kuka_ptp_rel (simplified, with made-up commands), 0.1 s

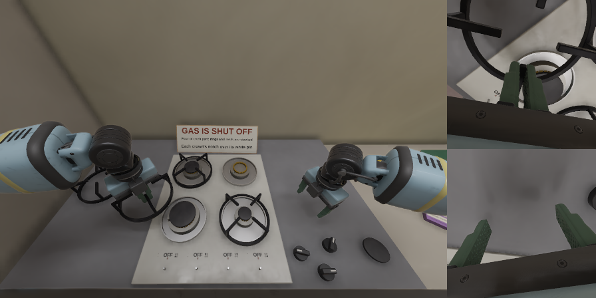R joints 93 62 -87 116 -103 82 -57, 424 -299 61, 1 0 -100, -93 -37 -1, 85. L joints 109 55 -94 123 86 -86 108, 406 237 127, 0 0 -100, 65 -76 0, 7. Torso joints 454. Base. Head 0 44. Camera 168 0 554, 72 0 -69, 0 -100 0

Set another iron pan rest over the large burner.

R: PTP_REL {A1 -0.77, A2 5.06, A3 -0.33, A4 2.22, A5 -0.03, A6 -1.50, A7 -3.52}
L: PTP_REL {A1 -0.20, A2 -3.89, A3 -0.12, A4 1.01, A5 -0.55, A6 -0.06, A7 5.87}
L: GRIP(0.0)
